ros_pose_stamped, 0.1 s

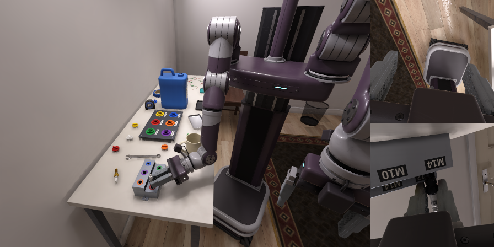R 554 -206 69, 80 -55 -25, 57 82 0, 17. L 510 222 249, 0 0 -100, 0 -100 0, 94. Base. Camera 796 121 589, -67 -49 -56, -58 82 -2
right_pose: {position: {x: 0.5542, y: -0.2055, z: 0.0691}, orientation: {x: 0.234, y: 0.756, z: -0.181, w: 0.583}}
right_gripper: {position: 0.0171}
left_pose: {position: {x: 0.5100, y: 0.2219, z: 0.2493}, orientation: {x: 1.000, y: 0.000, z: -0.001, w: 0.000}}
left_gripper: {position: 0.0940}
base: {forward: 0.0000, left: 0.0000, turn_left: 0.000}

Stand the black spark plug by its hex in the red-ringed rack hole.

right_pose: {position: {x: 0.5542, y: -0.2054, z: 0.0646}, orientation: {x: 0.234, y: 0.756, z: -0.182, w: 0.583}}
right_gripper: {position: 0.0002}
left_pose: {position: {x: 0.5100, y: 0.2220, z: 0.2493}, orientation: {x: 1.000, y: 0.000, z: -0.001, w: 0.000}}
base: {forward: 0.0000, left: 0.0001, turn_left: 0.001}
